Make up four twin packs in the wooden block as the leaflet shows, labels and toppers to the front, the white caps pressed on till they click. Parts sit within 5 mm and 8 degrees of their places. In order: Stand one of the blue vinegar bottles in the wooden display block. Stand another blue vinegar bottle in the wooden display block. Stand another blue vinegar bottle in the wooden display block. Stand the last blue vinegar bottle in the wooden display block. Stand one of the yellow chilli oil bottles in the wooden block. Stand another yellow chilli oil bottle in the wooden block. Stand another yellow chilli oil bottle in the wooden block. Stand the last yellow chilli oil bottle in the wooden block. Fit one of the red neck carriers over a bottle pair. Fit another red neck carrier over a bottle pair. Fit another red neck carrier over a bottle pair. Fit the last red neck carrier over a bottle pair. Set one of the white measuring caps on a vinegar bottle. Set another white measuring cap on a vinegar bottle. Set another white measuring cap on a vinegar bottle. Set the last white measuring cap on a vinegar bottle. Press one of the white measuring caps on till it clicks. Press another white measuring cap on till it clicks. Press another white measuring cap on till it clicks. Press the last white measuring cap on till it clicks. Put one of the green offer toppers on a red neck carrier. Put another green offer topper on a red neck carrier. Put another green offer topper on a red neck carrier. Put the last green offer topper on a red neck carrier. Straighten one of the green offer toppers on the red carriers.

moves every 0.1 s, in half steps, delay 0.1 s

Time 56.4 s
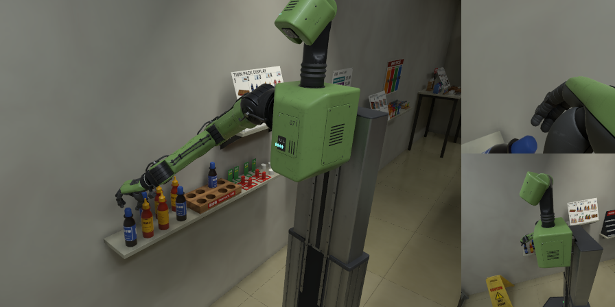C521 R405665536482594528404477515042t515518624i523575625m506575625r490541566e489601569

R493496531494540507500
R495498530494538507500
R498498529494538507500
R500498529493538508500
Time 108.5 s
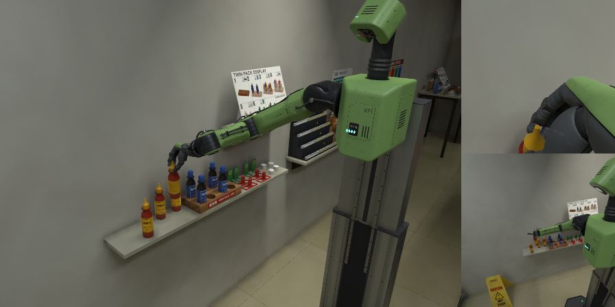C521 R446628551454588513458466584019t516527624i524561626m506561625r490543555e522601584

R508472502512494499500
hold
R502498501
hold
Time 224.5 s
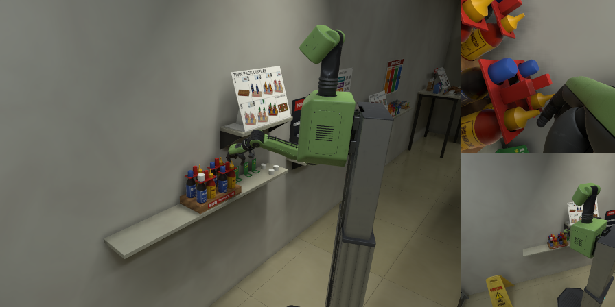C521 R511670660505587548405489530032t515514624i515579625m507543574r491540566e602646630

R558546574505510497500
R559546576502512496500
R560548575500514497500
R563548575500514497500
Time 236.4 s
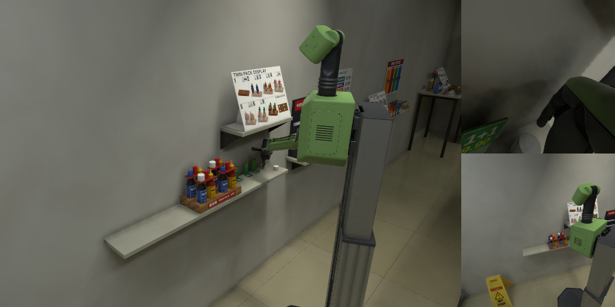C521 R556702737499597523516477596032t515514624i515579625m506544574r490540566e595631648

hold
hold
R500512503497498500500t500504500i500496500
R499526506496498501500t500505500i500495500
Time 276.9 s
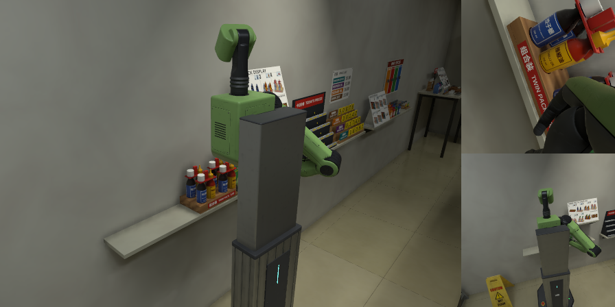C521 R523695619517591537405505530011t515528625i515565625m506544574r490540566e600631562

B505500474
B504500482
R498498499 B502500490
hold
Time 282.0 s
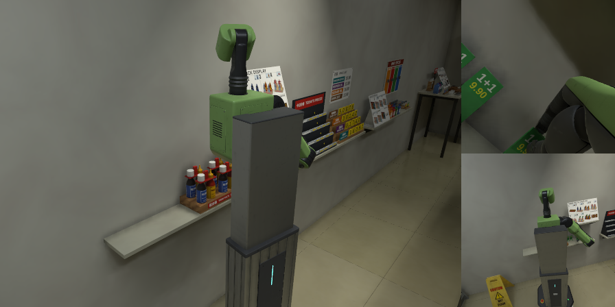C521 R536695706478576561441440554000t515539625i516557626m506544574r490540566e584639604

Rt501506497i501493497m500500498r500500499
Rt502510496i502489496m500500497r500500497
R500498500t502511496i502490496m500500497
R500490500500498500500m500500497r500500497
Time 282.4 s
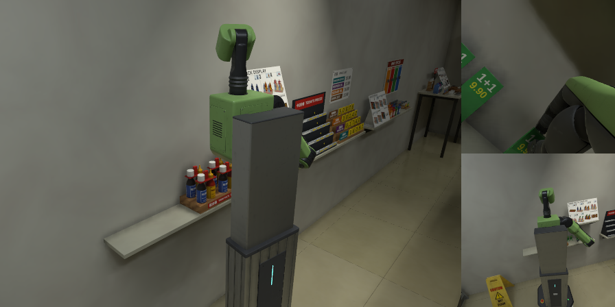C521 R536695706478576561441440554000t515540624i516555625m506544573r490540565e584639604

R500482500m500500497r500500497
R503484497499498497500m500500497
R509488492497498495500m500500497r500500497
R512492489496500492500
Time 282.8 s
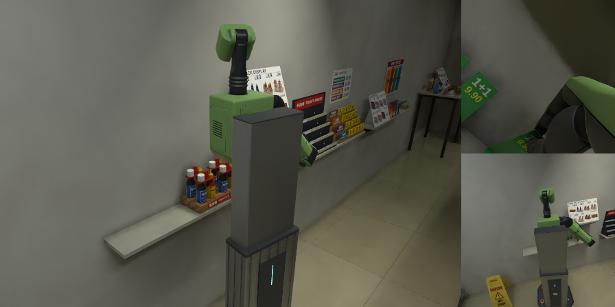C521 R536692706478577560440441554000t516541624i517553624m506544569r490541561e587637604

R512490489494500492500m500500497r500501497
R513490485493500489500
R512488481493498489500m500500497r500501498
R517484474490498484500
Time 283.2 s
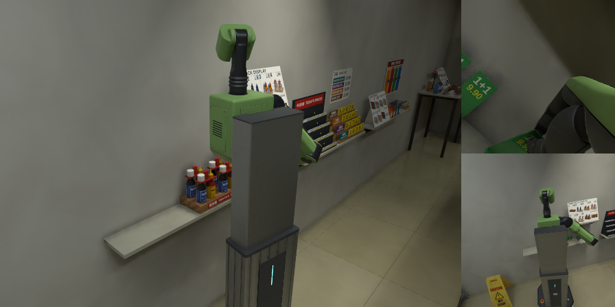C521 R539690703483580557436447556000t516541624i517553624m506544566r490541558e592633604

R521482467488498479500m500501498r500501499
R523480455482500476500
R522480444479502473500
R511482430477504472500
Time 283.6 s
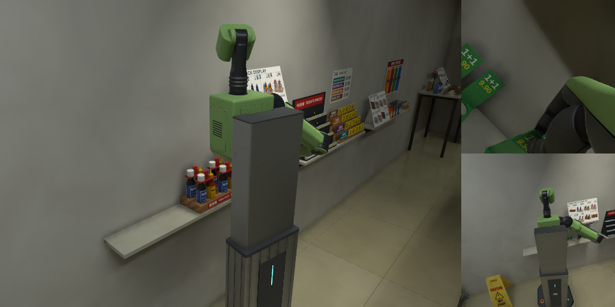C521 R543687696494587550429461559000t516541624i517553624m506545564r490542556e601621605

R498488418476506476500
R479492407479512485500
R463494403485516493500
R452490405492518498500
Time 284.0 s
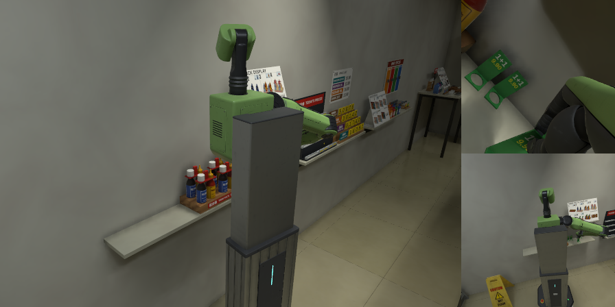C521 R543685679511593535428483567000t516541624i517553624m506545563r490542556e607606610

R445486414497518497500
R442476425500512494500
R444468438501502490500
R454468458504494489500
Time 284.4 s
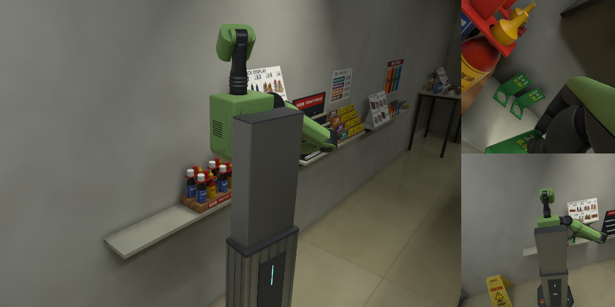C521 R532682661517594531436487576000t516541624i517553624m506545563r490542556e605621597

R469476478504492489500
R484488491502494492500
hold
hold
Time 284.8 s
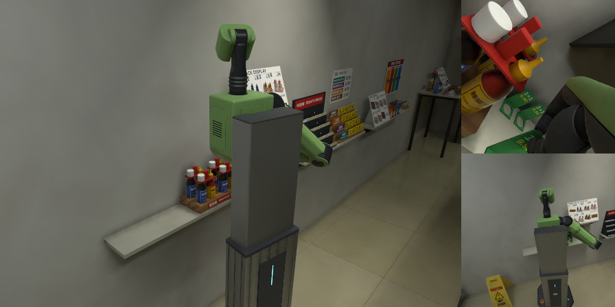C521 R525676655523591534432490573000t516541624i517553624m506545563r490542556e599632590

hold
hold
R487494502502494507500
R476486503507488513500
R470476503511480505500
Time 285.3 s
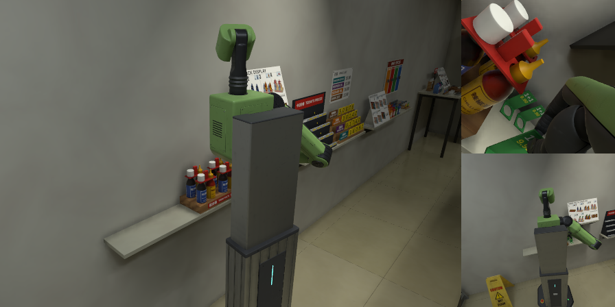C521 R525676655521591535431489571000t516541624i517553624m506545563r490542556e599632590

R470470501515476492500
R475468500518476483500
R477470501519476479500
R472472504519476479500
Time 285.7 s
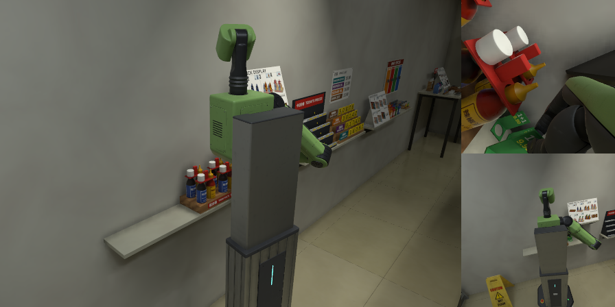C521 R519670656517587546420485558000t516541624i517553624m506545563r490542556e597633591

R465470504519478481500
R456464505519482487500
R449462509518484491500
R444460512514490496500
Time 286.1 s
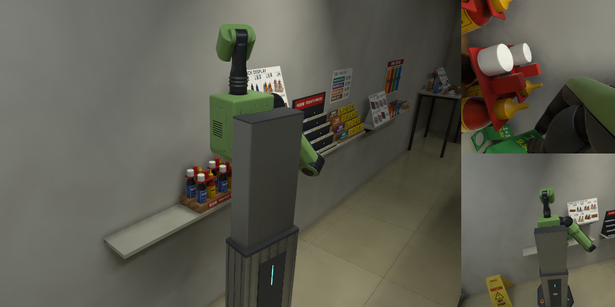C521 R512663658520577560411489543000t516541624i517553624m506545563r490542556e588643587

R444460512508496500500
R441458513500504506500
R441456513491508508500
R453456510483514507500
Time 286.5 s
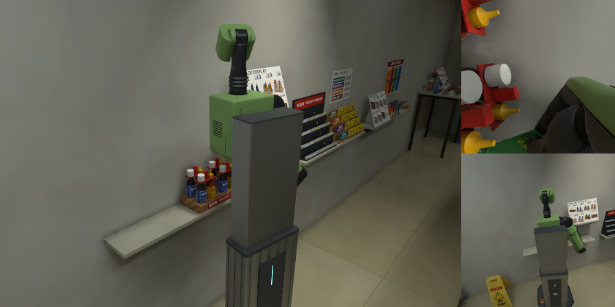C521 R500655660518574565409487540000t516541624i517553624m506545563r490542556e568655586

R469460507477518507500
R482464503476522511500
R491470503480524517500
R494474506487522521500
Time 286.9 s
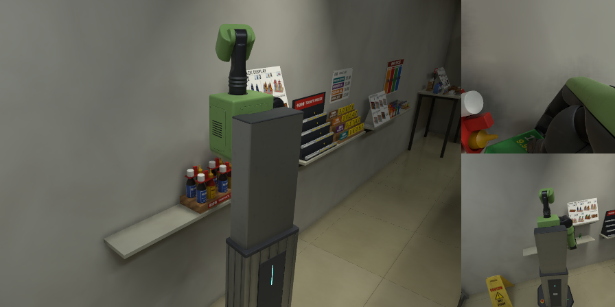C521 R492647662520583552416488552000t516541624i517553624m506545563r490542556e546658594

R493478510493520523500
R492484512499516523500
R494492513502512521500t502511496i501493498m500500499r500501499
R494498513503510518500
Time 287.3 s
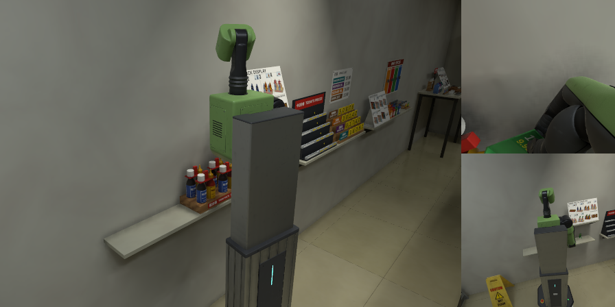C521 R490642663513589544427479565000t516541624i517553624m506545563r490542556e543657599

R495502511502508515500
R496510511500506513500
R497514510500504508500
R498510506501502504500
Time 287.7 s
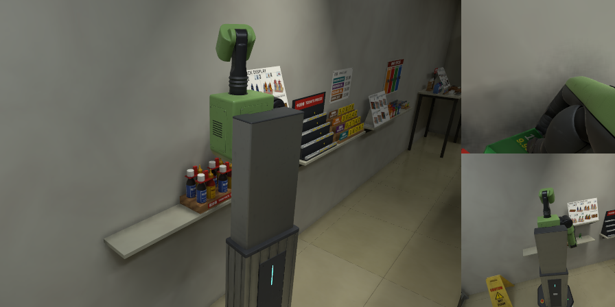C521 R489643666505590544434470569000t516542624i517554625m506545563r490543555e547657599

hold
hold
hold
R501500496503498499500
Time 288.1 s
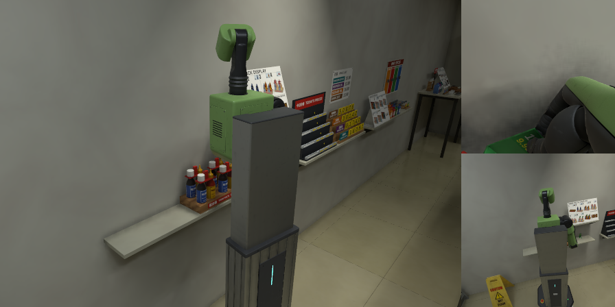C521 R489644666504590544435469569000t516542624i517554625m506545563r490543555e548657598

R502500494506496500500
R504504495508494500500
R503508497506494500500
R501520498
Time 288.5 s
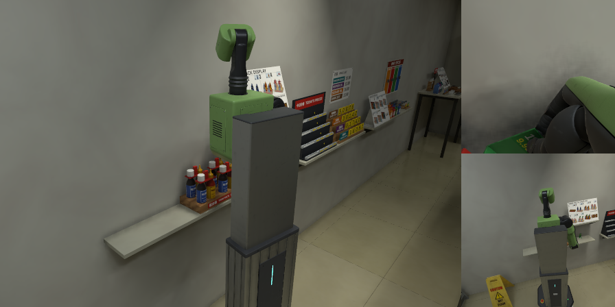C521 R489645666503588548433466566000t516542624i517554625m506545563r490543555e551657596

R499530497499498502500
R499534497497500503500t500510497i501492497
R498532499497500503500
R500532500
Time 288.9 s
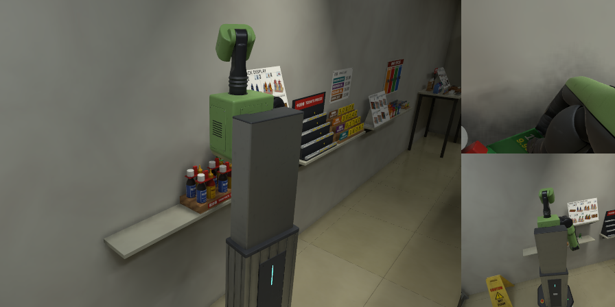C521 R489650665501588547433466565000t516542624i517554625m506545563r490543555e554657592

R500530500497500501500
R500520500
hold
hold
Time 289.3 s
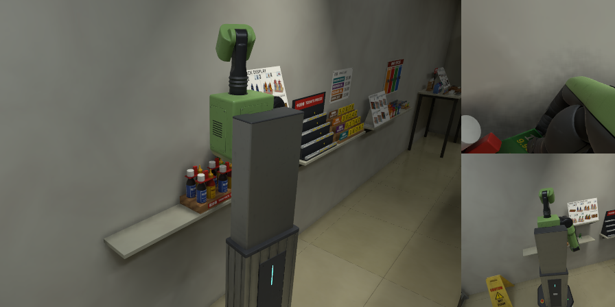C521 R489656665500589546433466566000t516542624i516554625m506545563r490543555e556658589

hold
hold
Rt501505498i501496498
R500502500t500499500i500499500
R500504500t500498500i500501500
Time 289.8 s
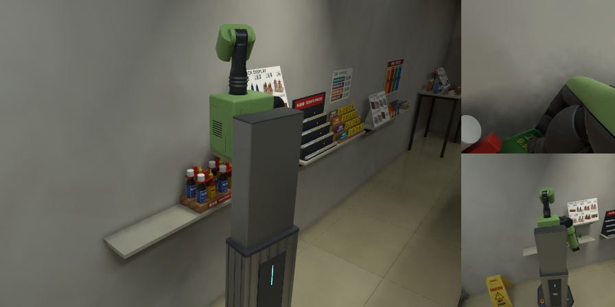C521 R489656665500589546433466566000t516541624i517554625m506545563r490543555e556658589

R500508500t500497500i500503500
R500510500500500500500t500497500i499504500
R500508500t500491500i499509500m500500502r500499502
R500504500t500488500i499511500m500497504r500499505
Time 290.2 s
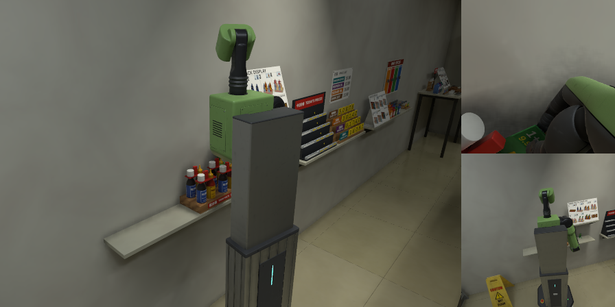C521 R489657665500589546433466566000t516538624i516558625m506545563r490543555e557658589

Rm500500505r500499505
Rt499493500m500498506r500499505
R498498499m500500507r500499505
R498490499r500499504
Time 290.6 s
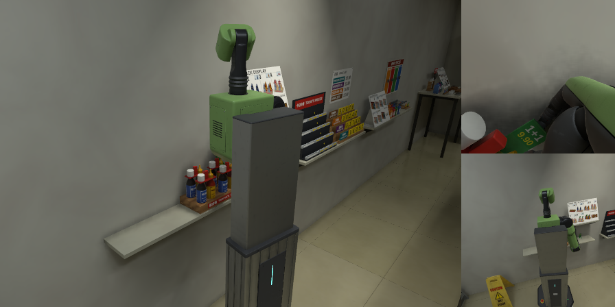C521 R489658665500589546433466566014t515527624i515568625m506543569r490542561e557658588

R498480499m500501504r500499504
R500472500r500499502
R501468498503500499500
R504472495503498497500
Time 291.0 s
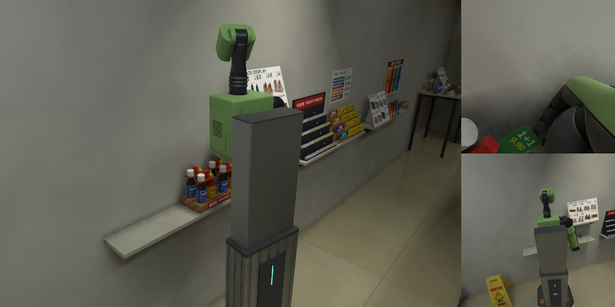C521 R489653665500589546433466566015t515526624i515568625m506543574r490540566e555658590

R509482490506496494500
R519496481509490490500
R527512473513486485500
R536528473514480481500
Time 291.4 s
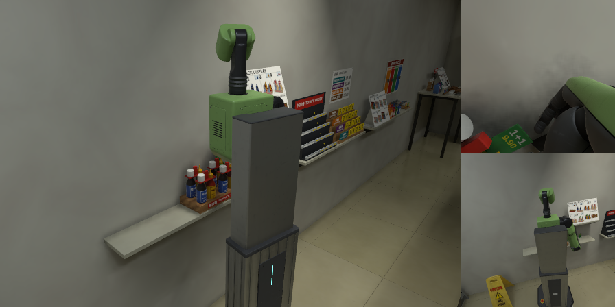C521 R492650663503586551428466561015t515526624i515568625m506544574r490540566e558657590

R539540477515478479500
R545552483510482480500
R551564491503488484500
R555574505494496492500
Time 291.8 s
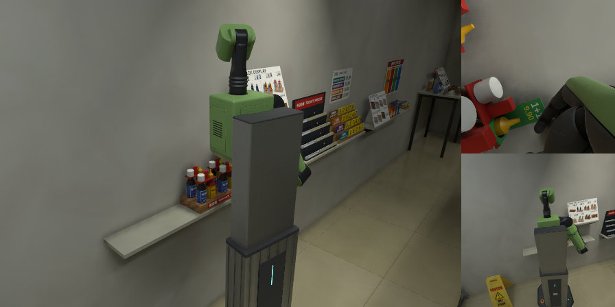C521 R501659659507580559416472547015t515526624i515568625m506544574r490540566e575652584

R555580517487506502500
R552574533482516511500
R548566547481522519500
R544554560484524524500
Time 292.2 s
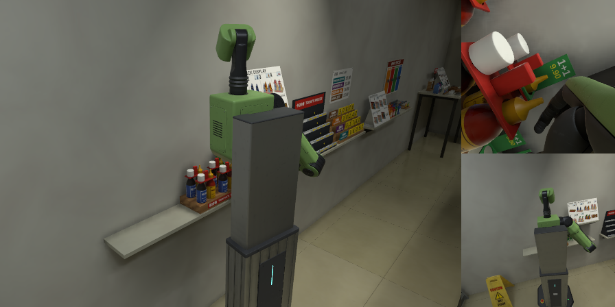C521 R512675663508586551420475555015t515526624i515568625m506544574r490540566e590641587

R541544569488524526500
R539536581492524527500
R540532592497520529500
R542528599502514526500
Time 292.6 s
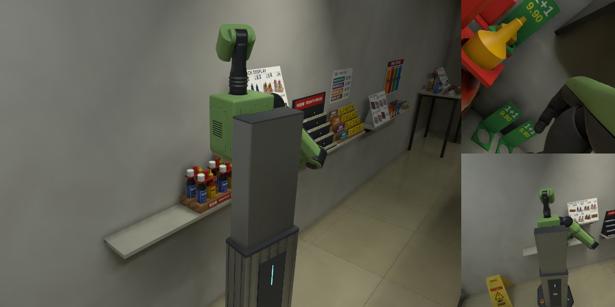C521 R521685678499590543437466569015t515526624i515568625m506544574r490540566e594636594

R544522602509508524500
R542516601516500517500
R541510597521496513500
R538508592527494508500
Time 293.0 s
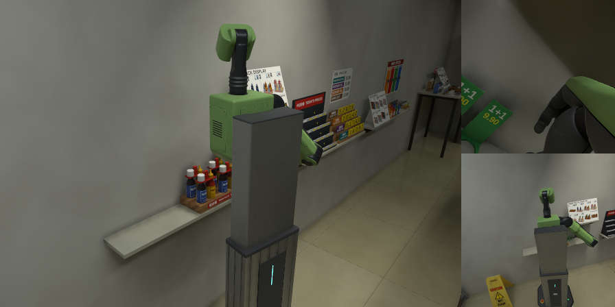C521 R530689699486586550445451568015t515526624i515568625m506544574r490540566e591635601

R536510585527496506500
R531510575526498504500
R526510565525500501500
R522510551519504500500
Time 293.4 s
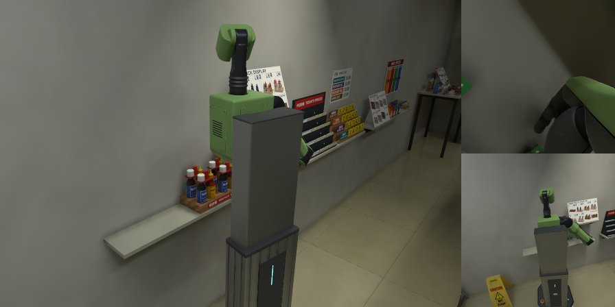C521 R537690716481574564446437556015t515526624i515568625m506544574r490540566e582639608

R517512539513506500500
R511510531511506499500
R507508523509504499500
hold
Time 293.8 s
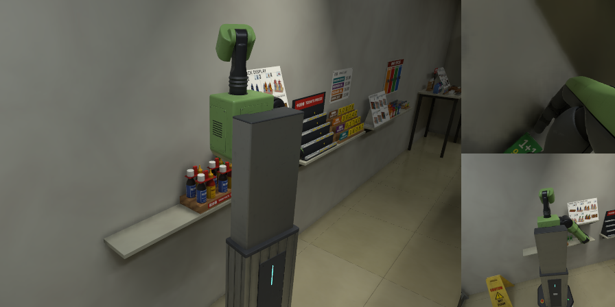C521 R540692724483567572448432552015t515526624i515568625m506544574r490540566e572641615

hold
hold
R502504501
R499512502502502501500
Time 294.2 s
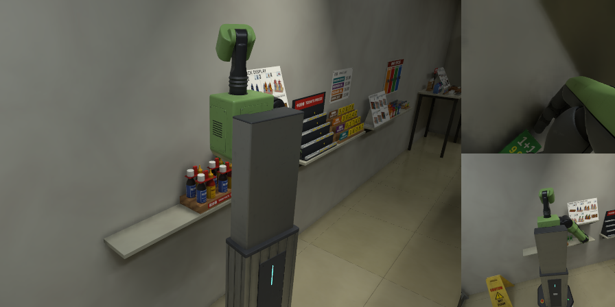C521 R541692725484567573448432551015t515526624i515568625m506544574r490540566e570641616

R499516502
R500516500503502499500
R500514500
R500516500500502500500
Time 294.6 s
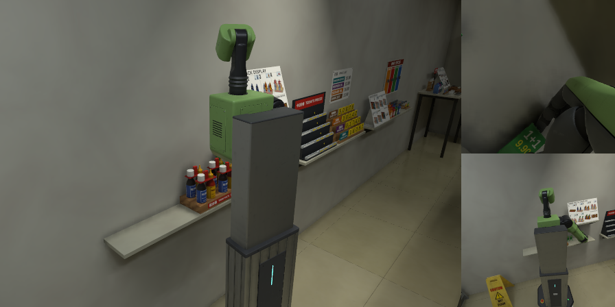C521 R541695725485566574448431551015t515526624i515568625m506544574r490540566e567642617

R500514500500502500500
R500512500500502500500
R498508499
hold
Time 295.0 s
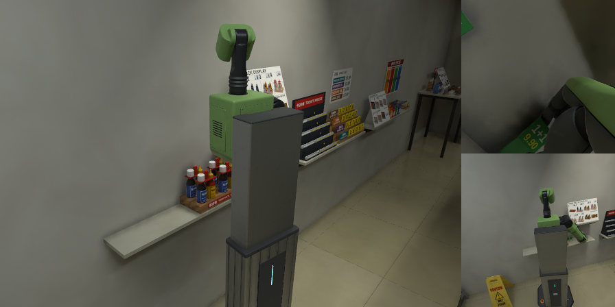C521 R541698725486565574449431551015t515526624i515568625m506544574r490540566e564642619

hold
hold
R513492492497498497500t500504500i499497500
R524484482495494496500
R529482475494494494500t501504500i500497500
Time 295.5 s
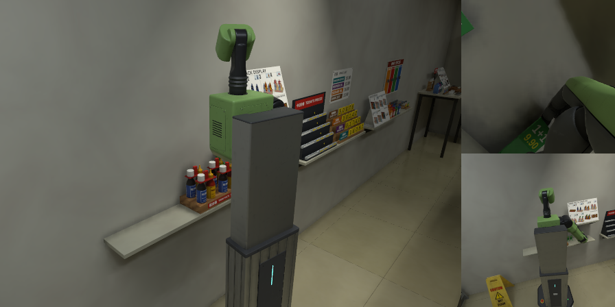C521 R542697724486567573448432552013t515527624i515567625m506544574r490540566e565642618

R525484474492494493500t500504500i500496500
R519488481491496495500i500496500
R512492489t500503500i500496500
R504498495t500504500i500496500
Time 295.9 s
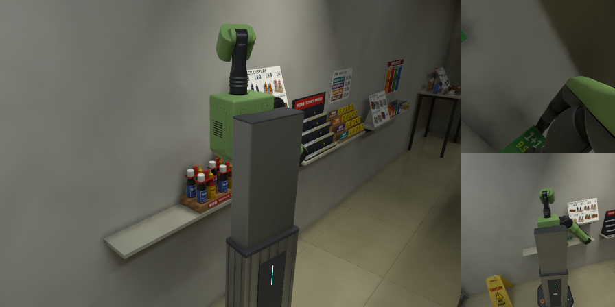C521 R547695719486571569444437554007t515532624i515563625m506544574r490540566e577640613

Ri500496500
R500500500501500498500t500504500i501496500
Rt500504500i501495500
Rt500504500i501496500
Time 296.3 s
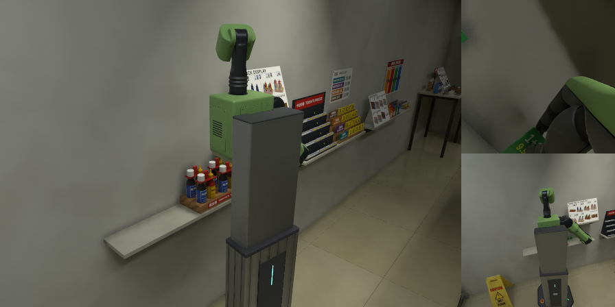C521 R547695719487571569443438554000t515536624i516558625m506544574r490540566e578639612

Rt500504500i500496500
Rt500501500i500499500
R500498500t500503498i500495498
R501490498t501508497i501491496m500500497r500500497
R503482499498498499500t501511496i502489496
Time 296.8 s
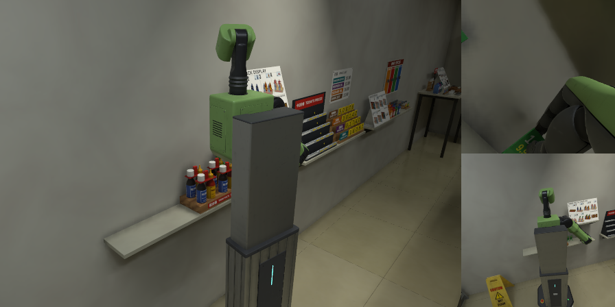C521 R547694719487571569443438554000t515538624i516556626m506544574r490540566e578639612

R508482496497498497500m500500497r500500497
R513488493496500492500i501493497m500500497r500500497
R516490490495500490500i501493497m500500497r500500497
R517488486493500487500m500500497
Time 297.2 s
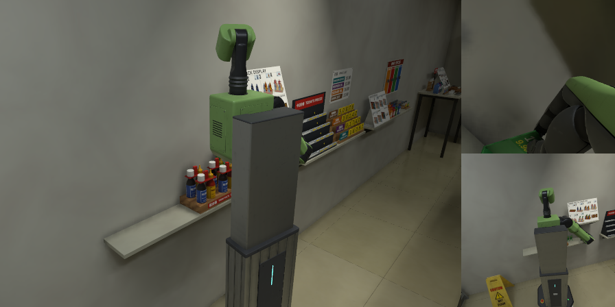C521 R549691718488573567441440554000t515540623i517552624m506544570r490540562e582637611

R518484483492500485500m500500497r500500497
R520484477491500482500
R524482472486500479500m500500497r500501497
R528478465483502474500
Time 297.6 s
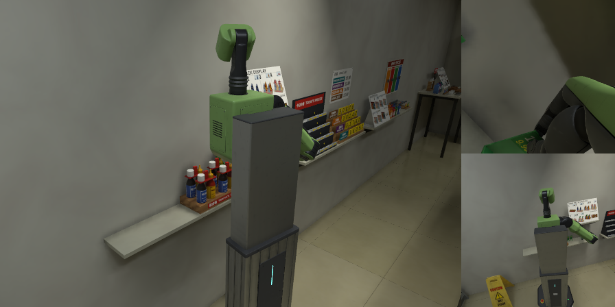C521 R553689715496578563435450558000t515540623i517553624m507544567r490540559e591631609

R530476457480506471500m500500497
R523478455479510473500m500501498r500501499
R488482465488512484500
R452484481498512493500
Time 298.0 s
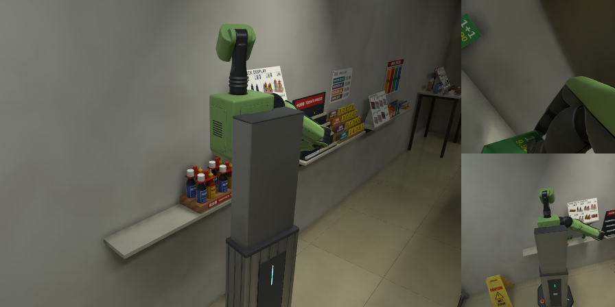C521 R560685706514584552430472566000t515540623i517553624m507544564r490542557e602616610

R440484498504510499500i501493498m500500499r499501499
R446480510506508500500
R467486511506504500500
hold
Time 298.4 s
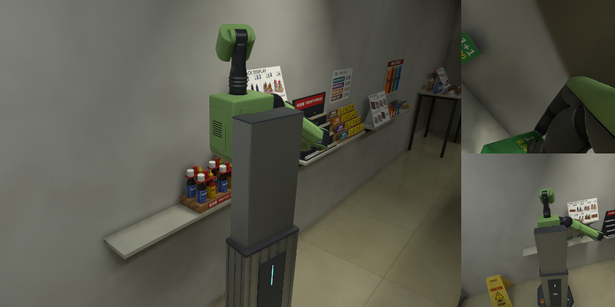C521 R550681705520583552435472570000t515540623i517553625m507545563r489543556e599621609

hold
hold
B499500501
B493500508
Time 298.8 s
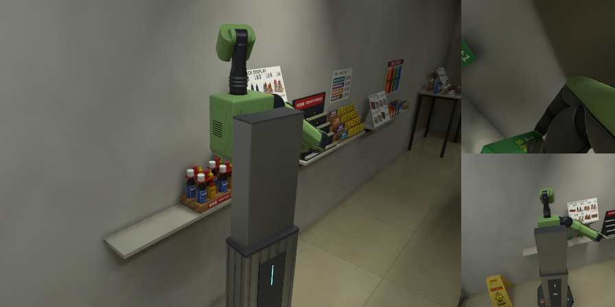C521 R548680706521583552435472570000t515540623i517553625m507545563r489543556e598623609

B482500522
B468499540
R500496494 B456498555
B447497565
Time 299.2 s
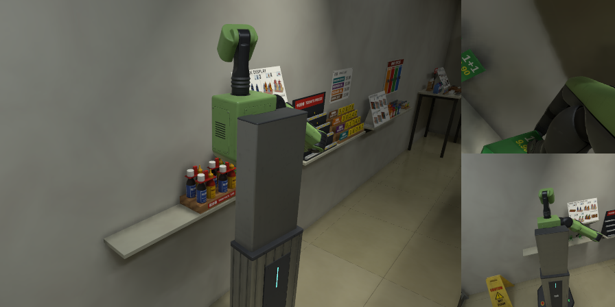C521 R542681703518583553431472567000t515540623i517553625m507545563r489543556e598623608

B442496570
R500500500 B440496572
B441496570
B446497563
